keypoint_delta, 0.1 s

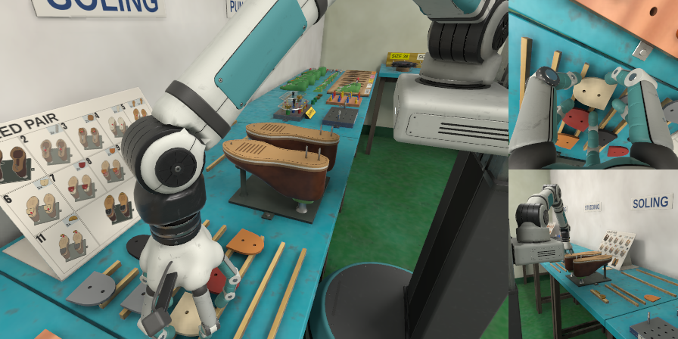R -97 374 262, 0 100 0, -58 0 81, 68, tips 0 -42 146, 40 -13 147, 25 34 147, -25 34 147, -40 -13 147. Base. Camera 1209, 0 48 88, 100 1 0

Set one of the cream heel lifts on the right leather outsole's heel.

R501506500501500496496500503t500500500i500500500m500500500r500500500l500500500 B500500500
